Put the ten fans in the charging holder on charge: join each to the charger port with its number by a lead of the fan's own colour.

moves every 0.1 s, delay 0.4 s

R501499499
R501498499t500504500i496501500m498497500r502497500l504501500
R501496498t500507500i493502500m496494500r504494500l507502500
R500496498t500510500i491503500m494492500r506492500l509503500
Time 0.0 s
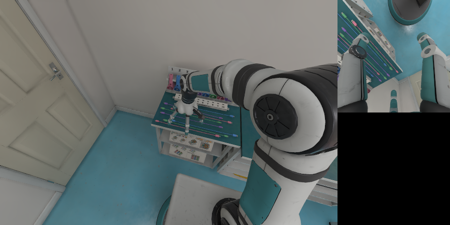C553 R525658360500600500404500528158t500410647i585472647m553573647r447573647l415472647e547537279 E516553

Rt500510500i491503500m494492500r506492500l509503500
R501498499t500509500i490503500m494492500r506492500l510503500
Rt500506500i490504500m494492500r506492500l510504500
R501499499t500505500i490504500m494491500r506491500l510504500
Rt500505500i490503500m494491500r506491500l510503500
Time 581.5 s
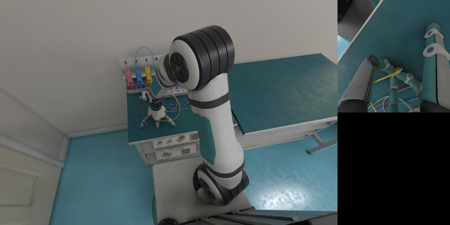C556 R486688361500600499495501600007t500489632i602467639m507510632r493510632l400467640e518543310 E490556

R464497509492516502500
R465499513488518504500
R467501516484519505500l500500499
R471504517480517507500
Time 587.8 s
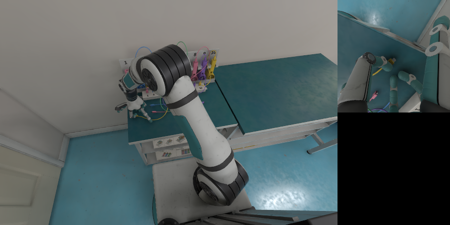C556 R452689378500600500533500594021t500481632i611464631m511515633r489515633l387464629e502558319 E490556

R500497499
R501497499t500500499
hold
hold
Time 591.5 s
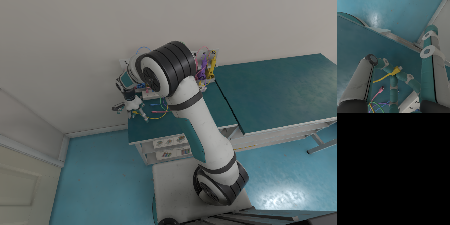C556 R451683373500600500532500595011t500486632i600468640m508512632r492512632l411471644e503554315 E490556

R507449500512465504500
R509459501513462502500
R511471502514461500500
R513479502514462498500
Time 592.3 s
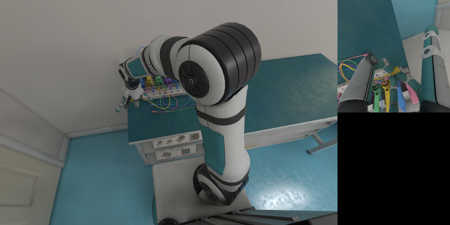C556 R455651374482596521451473583011t500486632i600468640m507512632r492511632l410471645e521537296 E490556

R515489506521469495500
R516490509524473496500
R517491514528479497500
R518492519531486500500
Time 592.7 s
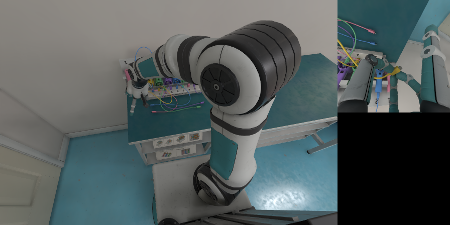C556 R461645376474591531413464534011t500486632i600468640m507512632r492511632l410471645e528533289 E490556

R515493522532491502500t500510493i499500500r506492493
R514494525531496501500t500511492m495491493r507491492
R515497529531500500500
R511499534531501498500i496501502
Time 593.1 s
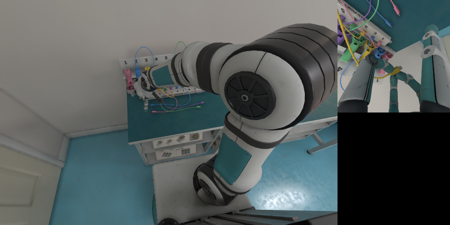C556 R467641382464577553407466486011t500486632i600468640m507512632r492511632l410471645e535531283 E490556

R507500540532503496500i494502503r506490492
R501503545531505495500
R496506549527506495500i495502503
R493507547521505496500i495501502
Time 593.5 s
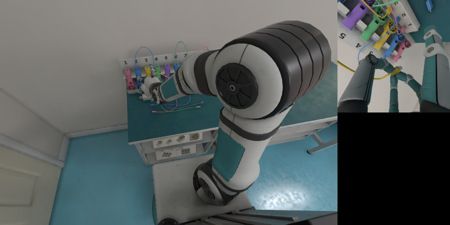C556 R472638395459545580409477466011t500487632i599468640m507512632r492511632l410471645e533532287 E490556

R494505538512503499500
R496503525
R499501511
R500500502500500500500
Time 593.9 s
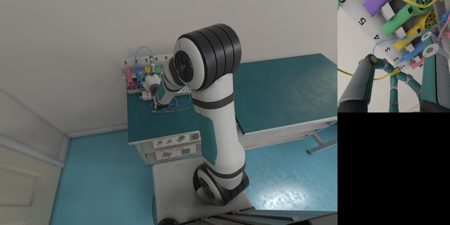C556 R472639415467511594406499467011t500487632i592470644m506512632r492511633l410471645e520542309 E490556

hold
hold
hold
hold
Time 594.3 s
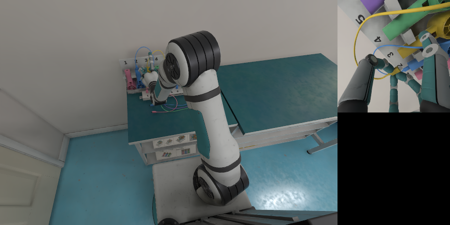C556 R471640424469504595405502469011t500487632i589471645m506512632r492511633l410471645e516550319 E490556

R499499508501502500500
R497499517502504499500
R496501521
R497501521
R498500518
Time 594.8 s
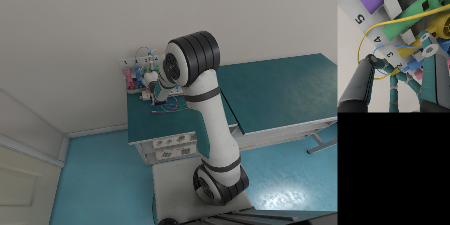C556 R470640424469504595405502469011t500487632i589471645m506512632r492511633l410471645e516550319 E490556

R499499513
R500498507
R501498504
R501498502
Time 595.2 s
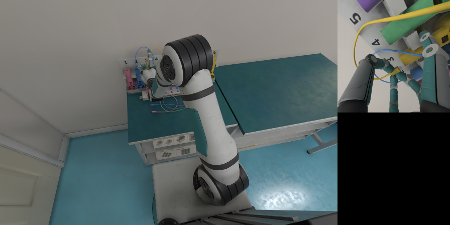C556 R469641433472503596404504472011t500487632i589471645m506512632r492511633l410471645e514554323 E490556

hold
hold
R501500501
R501501501
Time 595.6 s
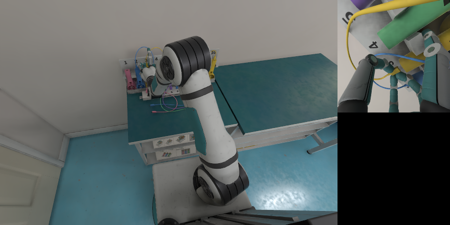C556 R468641437472504596404503472011t500487632i593470643m506512632r492511633l410471645e514556325 E490556

R501501502
R501501502
R501501500
R501502498
hold
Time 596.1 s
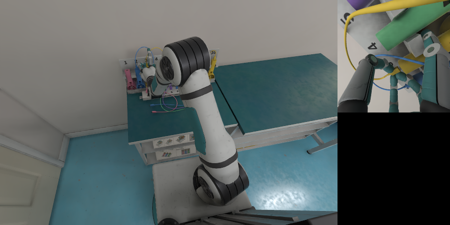C556 R468642438472503596404503472011t500487632i591470644m506512632r492511633l410471645e513557325 E490556

hold
R502503498t500513490m495489491r508489490
R502505498
R501506498
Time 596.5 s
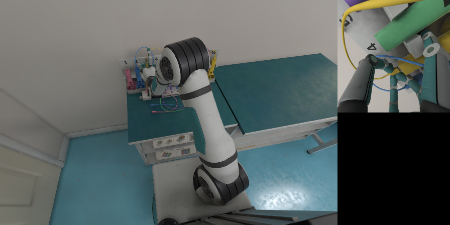C556 R468642438472503596404503472011t500487632i591470644m506512632r492511633l410471645e513557326 E490556

R501507498
R501507497
R501508497
hold
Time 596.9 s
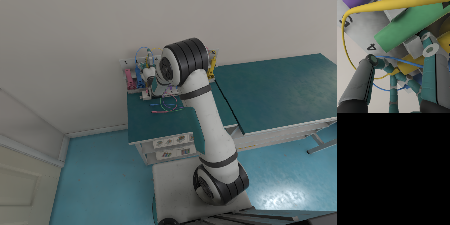C556 R468643438472502596404504472010t500487632i590470644m505512632r492511633l410471645e513558327 E490556

R502508497
hold
R501507497
R501507497
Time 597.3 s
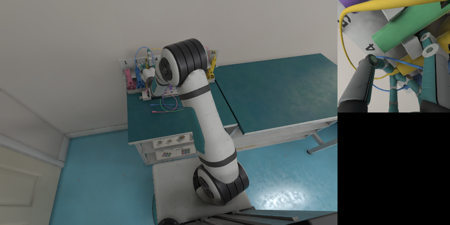C556 R467644438472502596404504472010t500487632i589471645m505512632r491511633l410471645e512558327 E490556

R501508497
hold
hold
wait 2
R501508497
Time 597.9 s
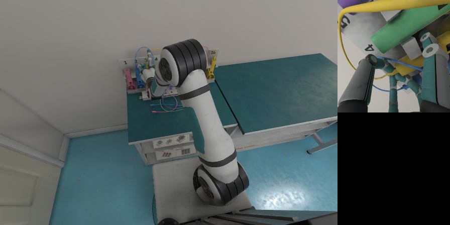C556 R467644438472502596404503472010t500486632i589471645m504512632r491511633l410471645e512559328 E490556

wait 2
R501503497
R501499497m496489491
R501497497t500508492i506498497m499494494r506494492l494498496
Rt500497498i516495491m505502499r499502497l487496492
R501498498t500490501i519494488m509508501r494508500l480494486
R501498499t500489502i515495489m509508502r493509501l483494488
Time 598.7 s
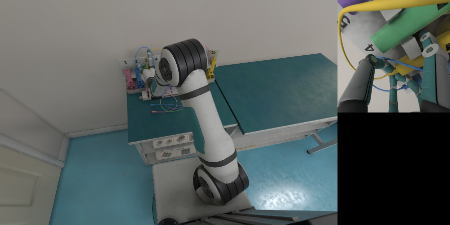C556 R467644438472503596404503472010t500486632i589471645m504512632r491511633l410471645e512558327 E490556

R502497498t500491502i510497491m509508503
R503496496t500497500m507505501l495498495
R503492491i504499497m505504501r500501501l498500498
R503486486i501500500m500501500
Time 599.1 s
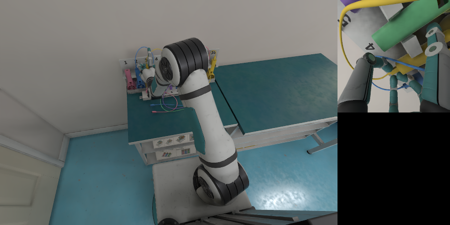C556 R467643437472503596404504472021t500481632i605466636m509515631r489515631l395466636e513557326 E490556

R505478480i501500500m498499500
R506472475
R506466470r500500499
R507462468m499499500
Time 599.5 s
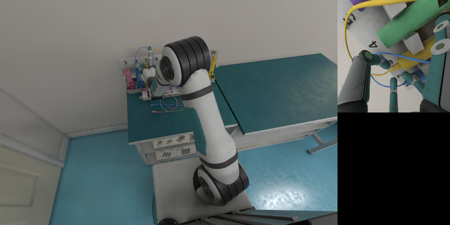C556 R468641434472503596404504472035t500475633i613463628m517522633r485520633l388464629e513556324 E490556

R507464469
R506471473
R504483485
hold
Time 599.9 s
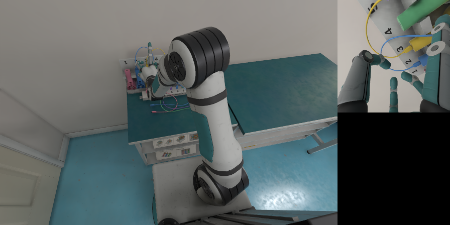C556 R470628423472503596404504472033t500475632i613463629m515521633r486520633l387464629e518546313 E490556

R501499500
hold
hold
R507501498493500506500t500501500m499498500r501499500
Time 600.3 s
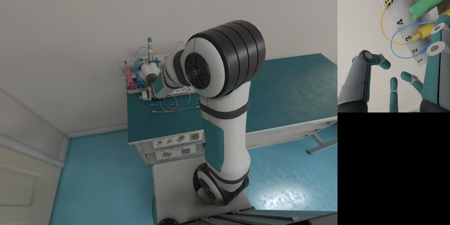C556 R472618414472503596404504472033t500475632i613463629m514520633r486520632l387464629e524537300 E490556

R514505498486501512500t500505500m497496500r502496500
R521508497480503518500m497496500
R525510497474505522500t500504500r503496500
R527510497472507523500t500503498i499500500m498497498r502498498l501500501
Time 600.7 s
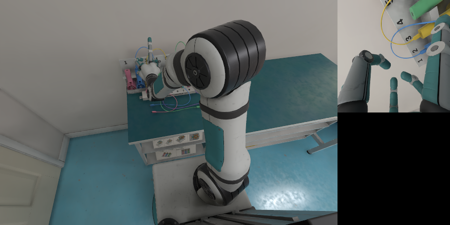C556 R472619414472504596404502472033t500475632i613463629m514520633r486520632l387464629e524537300 E490556

R527511497473510523500t500501500i500500499m499499500r501500500l500499500
R527512497473512522500t500501499i500500499m499498499r501499499l501500501
R526511497473514521500t500504498i500501500m497496498r502497499l505501504
R525510498476514518500t500500501i504499496m500499500r500500501l500501500
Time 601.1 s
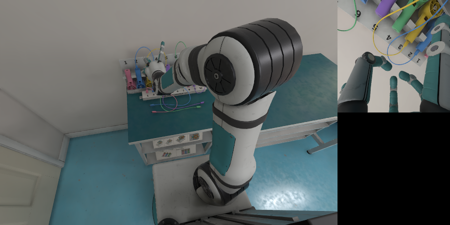C556 R481623413473528592407466483023t500480632i613463630m512516633r488516632l387464629e531534293 E490556

R522508498478514516500i506498494m501501501l499500499
R521509498479514515500
R521509499479516514500
R522510499479517513500i504499496
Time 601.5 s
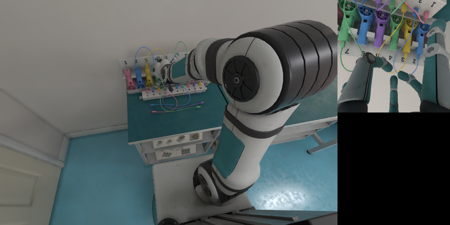C556 R492629412476554580424437519017t500483631i608465634m510513631r490514631l390464631e536532288 E490556

R525511499477519513500i504499496
R526511498475522513500
R526511498474524512500
R525512499474524511500i504498496
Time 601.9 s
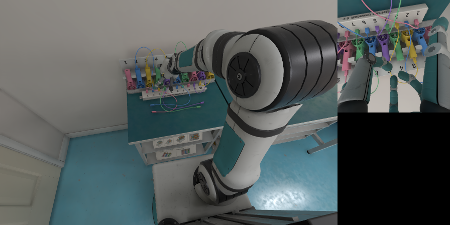C556 R501634411478572565448435555021t500482633i610464632m511515633r489515632l388464630e538532288 E490556

R525516499474525509500
R525521498475525506500i503499497
R523530498479520504500i500500499
R519539498484515503500
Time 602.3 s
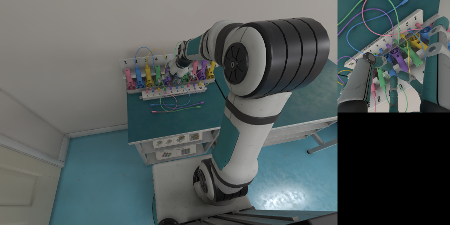C556 R512640410480589541484456588021t500481633i611464631m511515633r489515632l388464630e539533295 E490556

R514545498491509502500i501500499
R510546498497504500500i502499498
R508547497i502499498
R506545498i504499496
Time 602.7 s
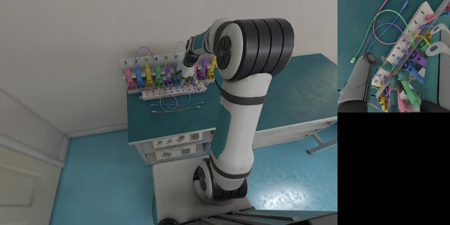C556 R522652409481597515519489598021t500481633i611464630m511515633r489515632l388464630e540539309 E490556

R503534499
R501520499
R501511498
R501509498
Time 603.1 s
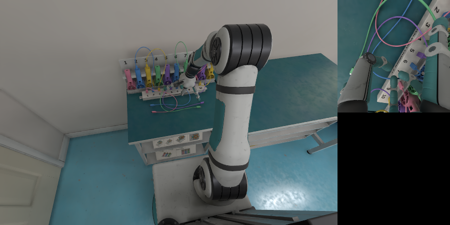C556 R526673408481598510525495597021t500481633i610464632m511515633r489515632l388464630e541546321 E490556

R501506499
R500502499
R501500497
R501499495
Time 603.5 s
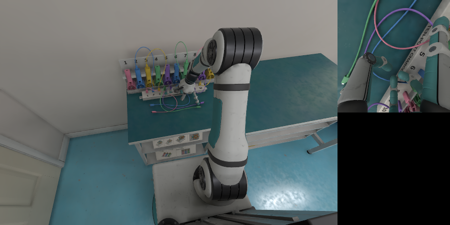C556 R526682408482598511525494597021t500481633i611464631m511515633r489515632l388464630e541550326 E490556

R502499493
R503499490
R503499489
R502499489
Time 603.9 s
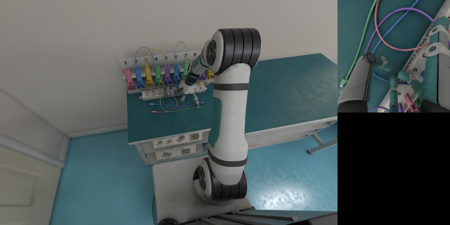C556 R526684407482598511525494597021t500481633i611464631m511515633r489515632l388464630e541551327 E490556

R502499489
R502499490
R502499491
R502499494
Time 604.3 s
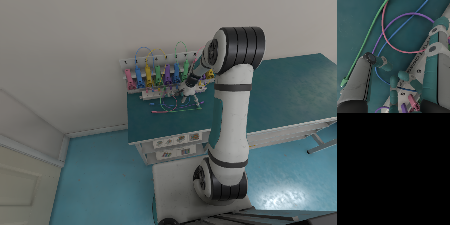C556 R527683403482598511525494597021t500481633i611464631m511515633r489515632l388464630e541549325 E490556

R501498496
R500497498
R500492499
R501486499
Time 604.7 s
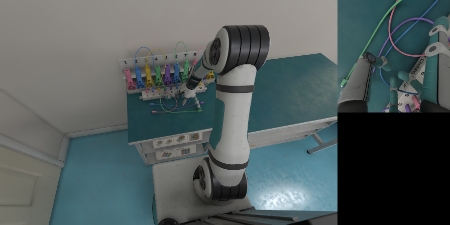C556 R528683399482598511525494597021t500481633i611464631m511515633r489515632l388464630e542548323 E490556

R504482498
R507481495499498499500
R518486486498495496500
R527492479498494494500
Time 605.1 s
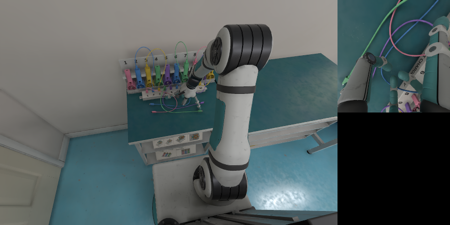C556 R527681398482598511525494597021t500481633i611464631m511515633r489515632l388464630e542547321 E490556

R521496484498495496500
R508498494499498498500
hold
hold
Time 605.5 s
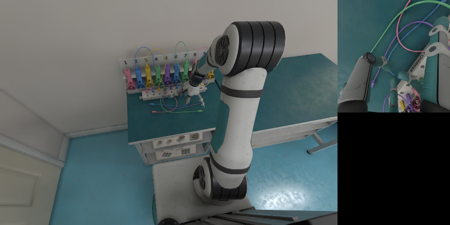C556 R533675394485598508520495598021t500481633i611464631m511515633r489515632l388464630e543543316 E490556

R501499499
hold
R507500495500499499500
R521500485499495496500
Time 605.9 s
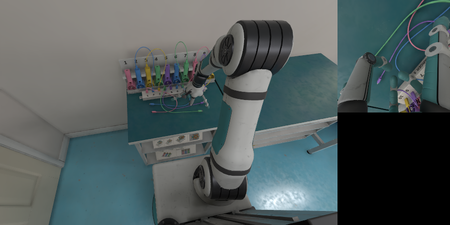C556 R537674392488599507517495598021t500481633i611464631m511515633r489515632l388464630e544542314 E490556

R531500477497493494500
R535499474496493493500
R531498476497493493500
R523497482497495495500
R515498489498497497500
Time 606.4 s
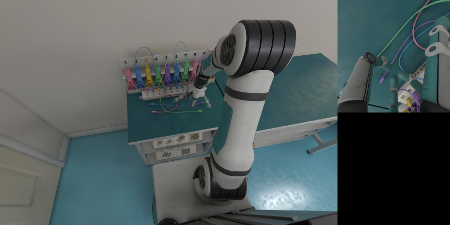C556 R541674389490599506513496599021t500481633i611464631m511515633r489515632l388464630e545541312 E490556

R507499495499498498500
hold
hold
hold
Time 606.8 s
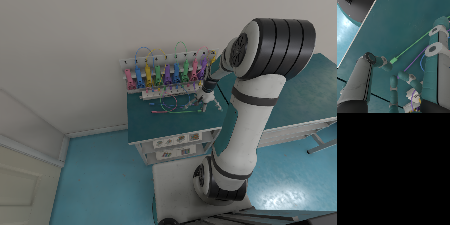C556 R554674379498600500504500600021t500481633i611464631m511515633r489515632l388464630e547538308 E490556

hold
R498507502500499500500
R495515504500497500500
R494523507500495500500
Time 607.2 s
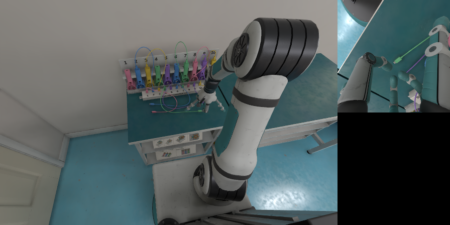C556 R556674378500600499502501600021t500481633i611464631m511515633r489515632l388464630e548538307 E490556

R493526507501494500500
R495524504
R498519501
R500514499
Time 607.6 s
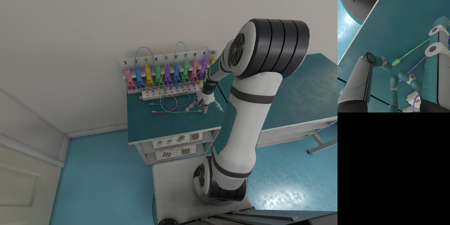C556 R554679380500600499499501600021t500481633i611464631m511515633r489515632l388464630e547540311 E490556

R501510499t500502500i502499498m499499500r501499500
R501505499t500505500m497496500r503496500
R501502500t500505500
Rt500505500m497496500r503496500
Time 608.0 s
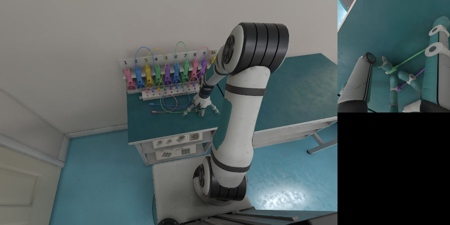C556 R552689381501600500494500600021t500481633i611464631m511515633r489515632l388464630e547545319 E490556

R500501499t500499500m500501500r503496500
Rt500502499m499499499r501499499
Rt500504497i499500501m498497497r501498497l504501503
Rt500506496i495502504m497496497r502497497l506502505
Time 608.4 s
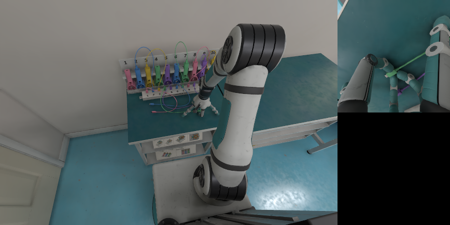C556 R552691381500600500494500600013t500486633i612464630m509512633r491513633l388464630e547546321 E490556

Ri492502506l506502505
R500498499l506502505
R501495499i494502505l506502505
R501490499500499500500i494502505r502496497l506502505
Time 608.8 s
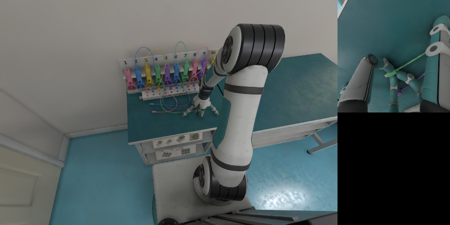C556 R552691381500600500494500600012t500486632i611464631m508512632r492512632l390464631e547546321 E490556

R501485499i494502504l506502504
R500482499i494502504l506502504
R500483499i494502504l507502504
R500489499i493502504m499496497l507502504
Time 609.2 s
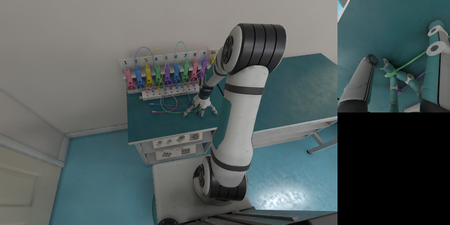C556 R552690381500600500494500600012t500487632i605466636m508512632r492512632l396466637e547546320 E490556

Rl507502504
hold
Ri496502502l504501502
hold
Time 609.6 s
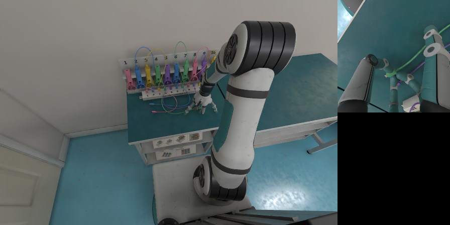C556 R552683381500600500493500600012t500487632i598468641m508512632r492512632l403469641e547543316 E490556

Ri496501502
hold
hold
R500485499504501500500t500507495i501500499m497493496r504493495l499500499
R498468498508502500500t500510492m495491493r505491492
